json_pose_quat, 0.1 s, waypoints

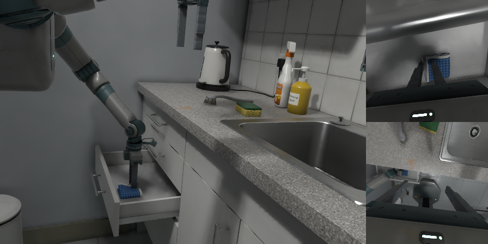R 517 69 1142, 0 0 -100, 0 -100 0, 128. L 445 400 506, 0 0 -100, -3 -100 0, 28. Camera 137 -838 1168, 38 89 -27, 93 -37 9
{"right": {"position": [0.517, 0.069, 1.142], "rotation": [0.001, 1.000, 0.000, -0.001], "gripper": 0.128}, "left": {"position": [0.445, 0.400, 0.506], "rotation": [0.002, 1.000, -0.013, 0.001], "gripper": 0.028}}

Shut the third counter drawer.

{"right": {"rotation": [0.000, 1.000, 0.001, -0.001]}, "left": {"position": [0.444, 0.404, 0.532], "rotation": [-0.001, 1.000, -0.011, -0.001]}}
